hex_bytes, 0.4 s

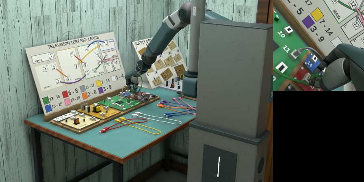R -19 640 1977, 7 99 15, -78 -4 62, 2, tips 15 34 125, 16 59 126, 7 44 65. Base. Camera 698, 0 31 95, 100 0 0

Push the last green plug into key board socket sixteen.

82B80780380D8828B5FEE7FB80E7F88017E97FC800800800800800800
